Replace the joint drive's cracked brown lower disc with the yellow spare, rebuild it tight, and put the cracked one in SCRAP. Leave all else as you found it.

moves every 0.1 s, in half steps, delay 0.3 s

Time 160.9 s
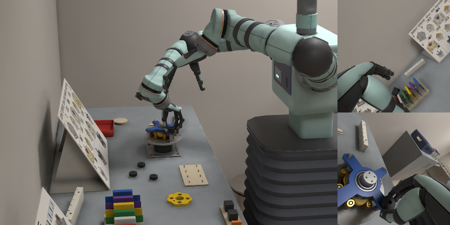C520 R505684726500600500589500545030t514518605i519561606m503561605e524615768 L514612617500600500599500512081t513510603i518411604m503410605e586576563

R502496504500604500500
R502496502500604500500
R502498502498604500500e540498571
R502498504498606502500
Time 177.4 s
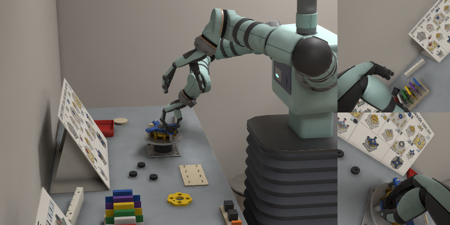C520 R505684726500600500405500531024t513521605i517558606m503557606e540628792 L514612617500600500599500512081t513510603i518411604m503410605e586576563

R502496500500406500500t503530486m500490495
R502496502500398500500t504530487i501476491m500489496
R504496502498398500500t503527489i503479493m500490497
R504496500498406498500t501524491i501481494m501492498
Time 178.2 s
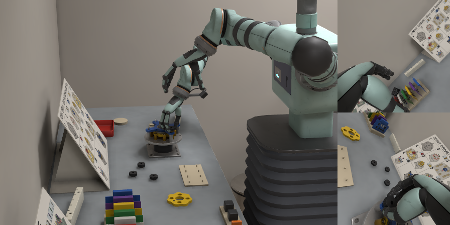C520 R505684726501600501440501420020t512524604i518556605m503556605e547608805 L513612618500600500599500512081t513510603i518411604m503410605e586576563

R500498502500426500500t500507498i500492498
R502496502498410500500t500511497i499490497m500496499
R502496500498398498500t500517495i499486496m500494498
R502496498500394498500t501522492i499482494m501492497
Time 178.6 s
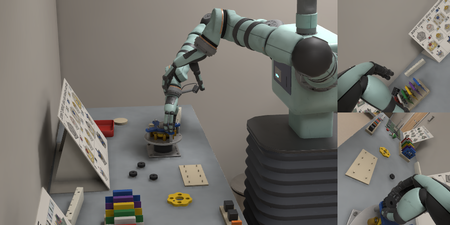C520 R505684726500600501482501402021t514522604i518557605m503556605e544608802 L514612617500600500599500512081t513510603i518411604m503410605e586576563

R502496498500394500500m501492497
R502496498500394500500t501521493i499484495m501493497
R502496500502394500500t501520493i498486495e452504421
R502496500502394502500t501517495i498488496m500495498
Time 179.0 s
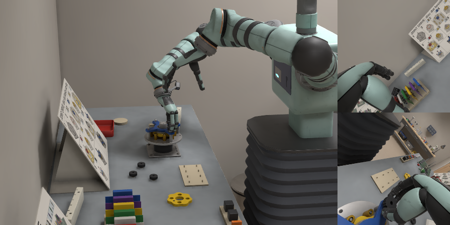C520 R505684726500600499563499422020t513523604i519556605m503555605e536616792 L513612618500600500599500512081t513510603i518411604m503410605e585576563

R502496498502394502500t501513496i498490497m500496499
R502496498502394502500t500511497i499491498m500497499
R502496500502394502500t499510497i499492498e477490441
R504496500504394502500t498509498m501498499
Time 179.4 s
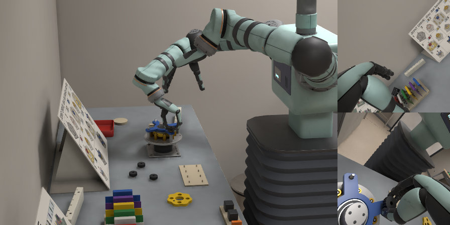C520 R505684726500600499598500481020t514523604i518556605m503555605e527617776 L514612617500600500599500512081t513510603i518411604m503410605e586576563

R504496500504394502500
R502496500502394502500t498512497i500491497
R502496500500412502500t499514496i500490497m500497499
R502496498502452502500t499515496i499489497
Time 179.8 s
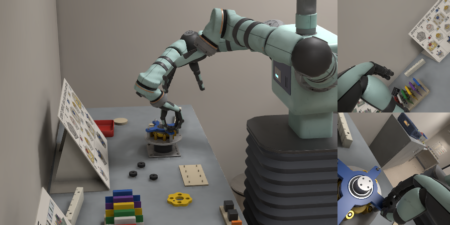C520 R505684726500600499582500557021t514522604i518556606m503554605e524615767 L514612617500600500599500512081t513510603i518411604m503410605e586576563

Rt499516495i499488496m500496498
Rt499516495
hold
R504496500t499509497i499493498m500497499
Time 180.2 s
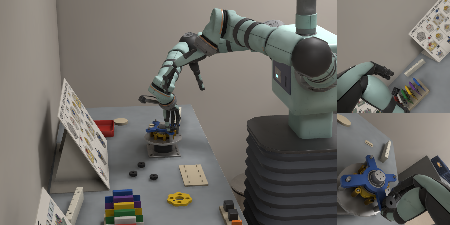C520 R505684726500600500543500590020t514523604i518556605m503555605e524616766 L514612617500600500599500512081t513510603i518411604m503410605e586576563

R504496500500504500500t500501500i500499500m500499500
R502496500500514500500t500499500i500501500m500501500
R502496500500530500500t500499500i500501500m500502500
R502498500500550502500t500498500i500502500m500502500
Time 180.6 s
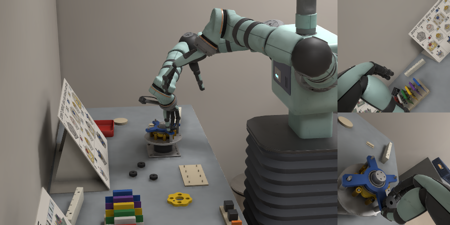C520 R505684726500600500544500590021t514522604i518557605m503555605e524616766 L514612617500600500599500512081t513510603i518411604m503410605e586576563

R502498502500578502500t500498500i500502500m500503500
R500496504500598500500t500496500i499504500m500505500
R500496504498604500500t499496500i499503500
R500498504498604500500t499498500
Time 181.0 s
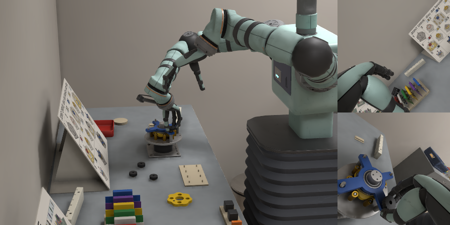C520 R505684726500600500575500566026t514520604i519560606m503558605e523615766 L514612617499600500599500512081t513510603i518411604m503410605e586576563

R502498504500604500500
R502496502500604500500
R502498504500606500500
R502498504498606500500e540494573
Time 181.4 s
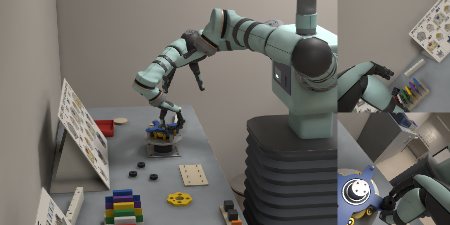C520 R505684726500600500600500502033t513517604i518562606m503562605e526615775 L514612617500600500599500512081t513510603i518411604m503410605e586576563

R502498504498604500500
R502498504498604500500
R504498502498606502500
R504496502500602502500e541468551
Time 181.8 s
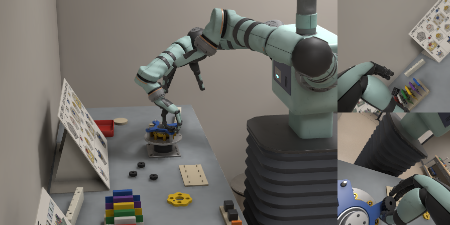C520 R505684726500600501564500423033t513517604i518563606m503562605e535614790 L514612617499600500599500512081t513510603i518411604m503410605e586576563

R502496502500594502500
R502496500498590502500
R504496498498580502500
R508496498498570500500e514502514
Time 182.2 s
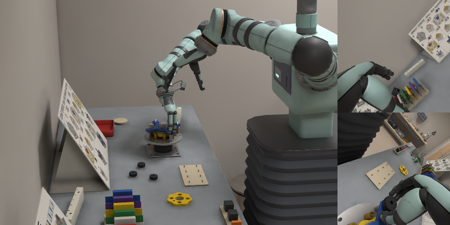C520 R505684727500600502501502400033t513517604i518563606m503562605e543607801 L514612618500600500599500512081t513510603i518411604m503410605e586576563

R508496498498566500500e527548523
R504498500500580502500e522568515
R502496500500596502500
R500494500500604502500
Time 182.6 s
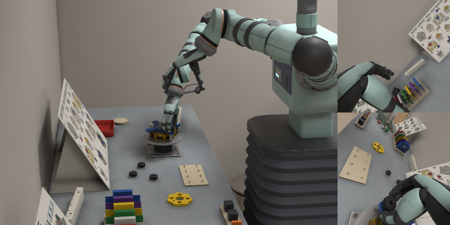C520 R506684726501600501446502416033t513517604i518563606m503562605e547608805 L514612617500600500599500512081t513510603i518411604m503410605e585576563

R500496498500606502500
R500498498502606502500
R502498498502602502500
R504496498502568502500
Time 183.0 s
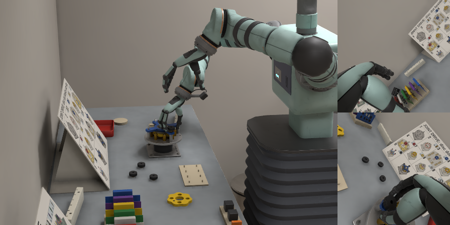C520 R505684727502600500404501473033t513517604i518563606m503562605e546621801 L514612618500600500599500512081t513510603i518411604m503410605e585576563

R504496500504528502500
hold
hold
Rt500502500i500497499m500499500
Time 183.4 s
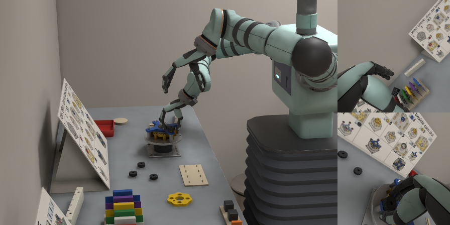C520 R505684726500600499406500533033t513517604i518563606m503562605e540628792 L513612617500600500599500512081t513510603i518411604m503410605e585576563

R502498500500498500500t500505500i500494499m500495500
R502498500500494500500i500495500
R502496500500488500500t500504500i500496500m500495500
R502496500500476500500t500503500i500498500m500499500
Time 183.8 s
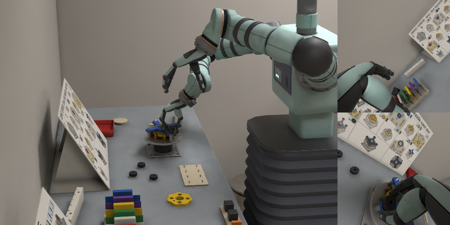C520 R505684726500600500406500533029t513519604i518560605m503560605e540628791 L514612617500600500599500512081t513510603i518411604m503410605e585576563

R502498502500458500500t502520494i499487496m501494498e517478528
R502498502500430500500t503533485i499478491m501489495
R502498502500404500500t504538480i499474489m501487494
R502496502498394500500t504540477i500472487m501485493
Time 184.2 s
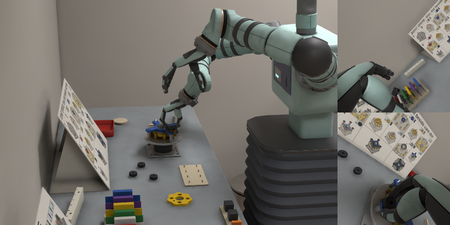C520 R505684726500600500401500515022t514522604i518557605m503557605e542626795 L514612617500600500599500512081t513510603i518411604m503410605e586576563

R502496502498394498500t504540477i499471487m501484494
R502496502498404498500t504536481i498475489m500485494e502438512
R502496502498416500500t503531486i500478492m500488496e484434492
R502496502498422500500t502524491i499483495m500491497
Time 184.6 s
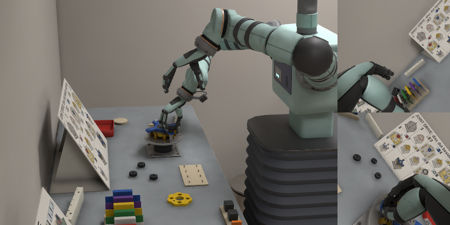C520 R505684726501600501413501451019t514525604i518556605m504556605e549615805 L514612618499600500599500512081t513510603i518411604m503410605e586576563

R500496502500428500500t502517494i497489497m500493498e480474482
R498496500500430502500t503511497i497493498m500495499e490522490
R500498500500424500500t502508498i498494498m500496499
R500498500500408500500t500506499i499496499m501498500
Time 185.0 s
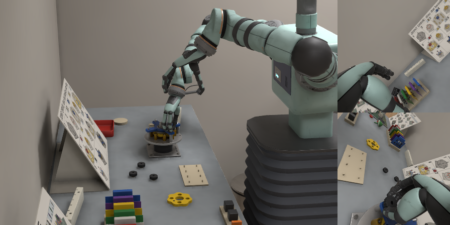C520 R505684727500600501465501406020t512524604i519556605m503556605e545604803 L513612617500600500599500512081t513510603i518411604m503410605e585576563

R500498500498396500500m501497499
R502496500498392498500t499511497i499492498m501496498
R502498498502392500500t500516495i499489497m500494498
R502498498502390502500t500517495
